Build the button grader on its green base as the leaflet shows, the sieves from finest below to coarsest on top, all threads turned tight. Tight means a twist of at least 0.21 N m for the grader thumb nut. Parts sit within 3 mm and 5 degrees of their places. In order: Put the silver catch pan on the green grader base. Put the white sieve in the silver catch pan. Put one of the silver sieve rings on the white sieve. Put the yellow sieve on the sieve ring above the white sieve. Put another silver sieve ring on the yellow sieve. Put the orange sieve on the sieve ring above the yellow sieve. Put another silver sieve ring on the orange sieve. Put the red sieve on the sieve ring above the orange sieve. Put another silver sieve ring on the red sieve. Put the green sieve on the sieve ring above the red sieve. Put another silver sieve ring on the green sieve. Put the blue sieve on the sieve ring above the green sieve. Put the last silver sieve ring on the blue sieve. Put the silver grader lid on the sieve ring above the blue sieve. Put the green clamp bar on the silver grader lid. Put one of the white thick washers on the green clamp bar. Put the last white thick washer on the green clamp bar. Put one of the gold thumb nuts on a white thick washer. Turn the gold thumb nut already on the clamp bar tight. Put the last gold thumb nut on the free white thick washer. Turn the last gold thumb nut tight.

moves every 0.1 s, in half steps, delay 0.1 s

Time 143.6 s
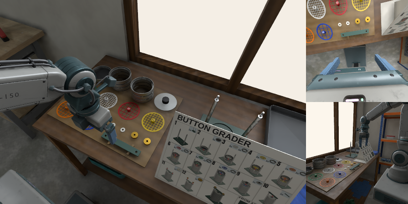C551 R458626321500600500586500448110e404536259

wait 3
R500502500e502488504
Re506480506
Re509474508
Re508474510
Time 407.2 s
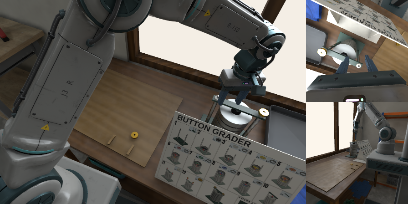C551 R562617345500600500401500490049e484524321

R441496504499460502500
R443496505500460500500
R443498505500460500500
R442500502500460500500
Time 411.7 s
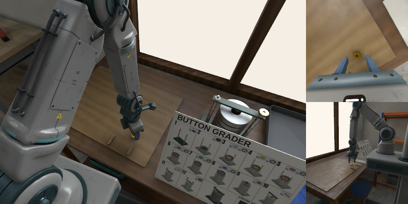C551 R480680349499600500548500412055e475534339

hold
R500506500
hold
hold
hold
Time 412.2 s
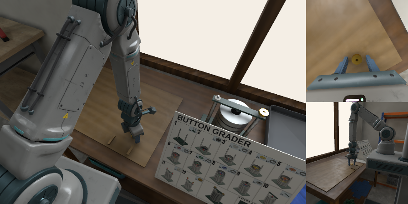C551 R480685349500600500548500412055e477539342

R500500500500498500460
R500500500500498500460
R500500500500500500460
R500500500500500500470
hold
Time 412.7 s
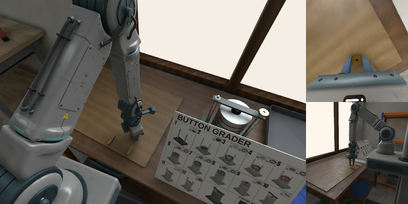C551 R480685349500600500549500413030e477539342

hold
R500492500
R500480500
R507458500500496500500
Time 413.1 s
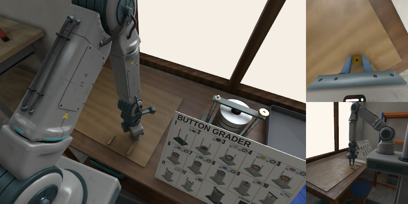C551 R480684349500600500549500413030e477539342

R516434501500486500500
R527424502500474500500
R535430505500466500500
R541440506498462499500
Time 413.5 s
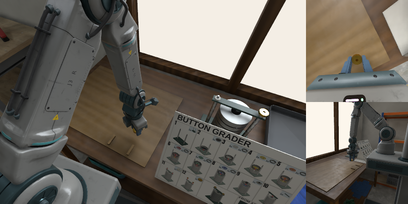C551 R484672350500600500560500420030e474529334

R542444508498460499500
R541444506500458500500
R541444506500458500500
R542446505500460500500
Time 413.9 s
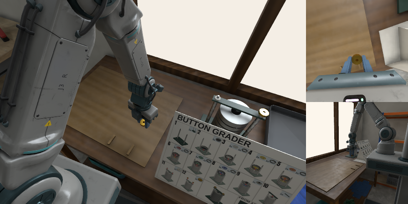C551 R492660351500600500580500440030e475521324

R541446506500460500500
R539444505500460500500
R541444506500460500500e513482449
R541444506500460500500e513484452
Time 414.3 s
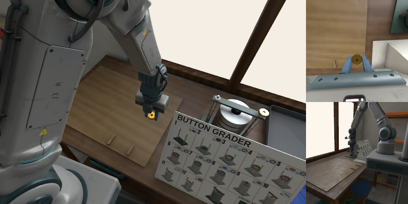C551 R501649352500600500594500465030e477516314

R542446505500460500500e509486459
R542446505500458500500
R541450506500458500500
R541452506500460500500
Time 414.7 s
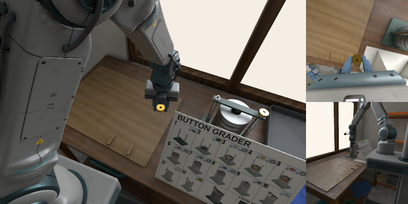C551 R509638354500600500600500494030e479513305

R541456506500460500500
R542460505500460500500
R542464505500460500500
R541468506500460500500
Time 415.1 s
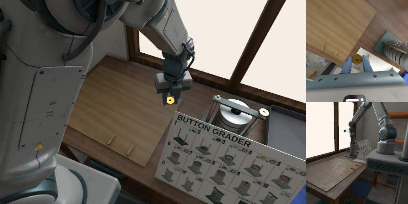C551 R517629355500600500598500522030e481512300

R541470506500460500500
R541474506500460500500
R542480505500460500500
R542484505500458500500
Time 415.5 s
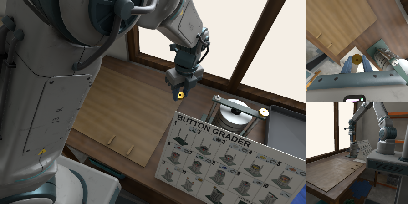C551 R526623356500600500587500549030e484513298

R541486506500458500500
R541488506500460500500
R541492506501460498500
R542492505501460498500
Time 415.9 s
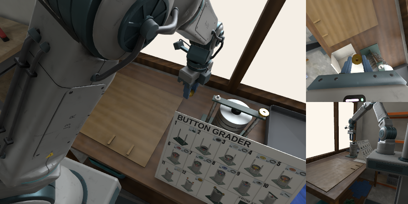C551 R534620358500600500570500572030e490516297

R540492504500460500500
R541492506500460500500
R541494506500460500500
R541492506500460500500
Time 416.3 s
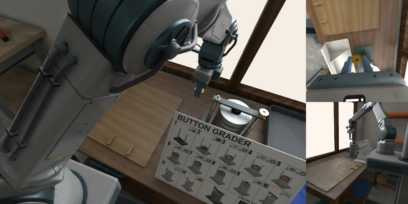C551 R543619359500600500547500589030e495520296

R542492505501460498500
R542492505501460498500
R541492506500458500500
R541492506500458500500
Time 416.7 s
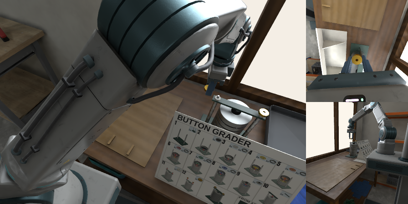C551 R551617360500600500519500598030e501525295

R541492506500460500500
R540492504500462500500
R536494503500464500500
R528500504500470500500
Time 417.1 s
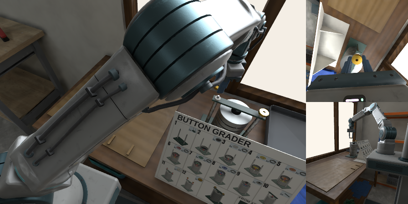C551 R559616361500600500491500600030e507531296

R520502503501480498500
R511504502501488498500
hold
hold
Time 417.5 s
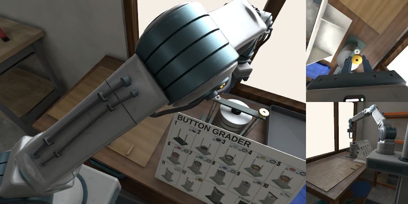C551 R563616362500600500478500598030e509534296

R499500502
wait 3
R500510500
R500520500
R500532500
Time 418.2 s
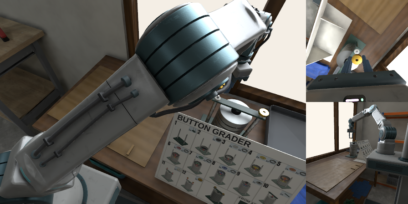C551 R563617362500600500478500598030e510534296

R501538498
R501536498
R501530498
R500522500e511514497
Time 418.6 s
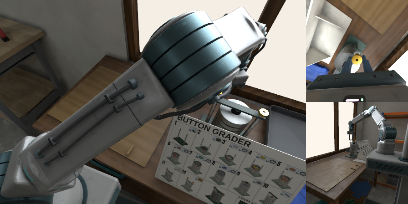C551 R563624362500600500478500598030e511537297

R500518500500504500500e508510498
R500510500500524500500
R500506500500548500500
R501502498499580502500
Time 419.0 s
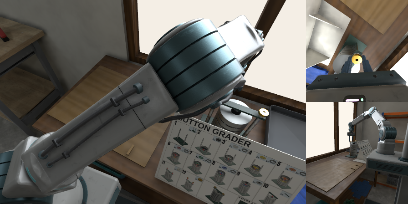C551 R563628362500600501484499599029e513538297

R501504498499606502500
R501504498499618502500
R501504498500620500500
R500504500500622500500
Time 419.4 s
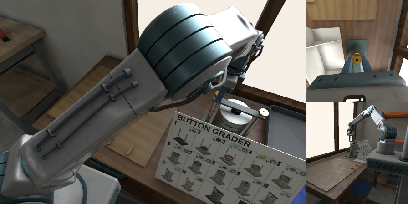C551 R563628362500600500548500588029e509536301

R500504500500622500500
R502504501500622500500
R502504501500620500500
R502504501500620500500e485496524
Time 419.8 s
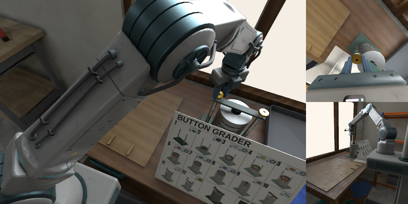C551 R562628361500600500598500522029e504533306

R503504502500622500500
R503504502501622498500
R503504502501622498500
R505504503501620498500
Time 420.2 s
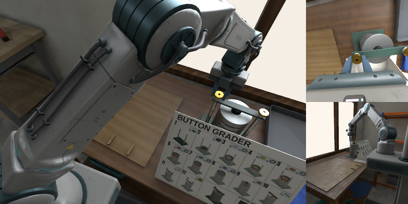C551 R562628361500600499581500441029e501532312

R505504503501622498500
R505504503501622498500
R506504501501622498500
R506504501501620498500
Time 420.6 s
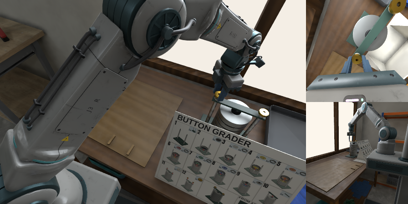C551 R561628362500600500510500400029e497532317

R507504500498620499500
R507504500498622499500
R507504500501622498500
R506504499499620497500
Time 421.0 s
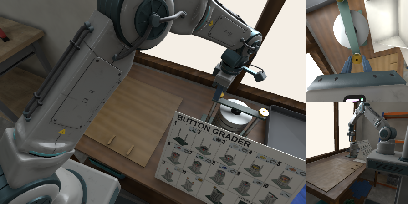C551 R562628362499600500432499427029e493533324

R506504499498620499500e487510525
R506504499498622499500
R506504499501618498500
R504504498500598500500
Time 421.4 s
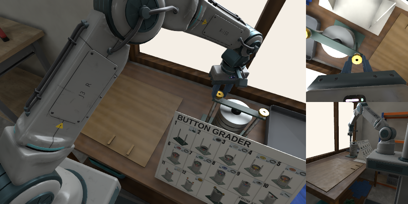C551 R562628363499600500400499502029e490534329

R504504498498572499500
R504504498498540499500
hold
hold
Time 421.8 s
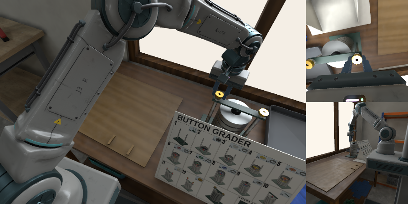C551 R563628362500600500415500553029e487536332

hold
R501504498500500500514
hold
hold
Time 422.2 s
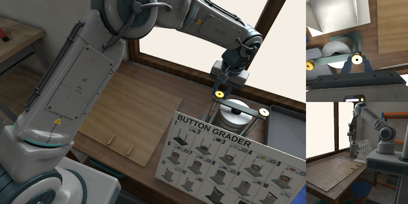C551 R563628362500600500416500554043e487536332

hold
R500498500498486499500
R500500500498464499500
R499500502500434500500
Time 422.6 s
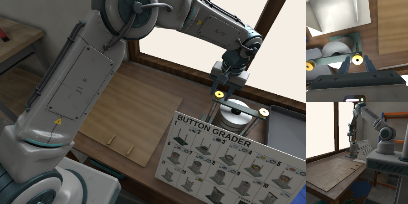C551 R563628362500600500414500551043e488536332

R497500501500406500500
R500500500500388500500
R500500500500382500500
R500498500500380500500
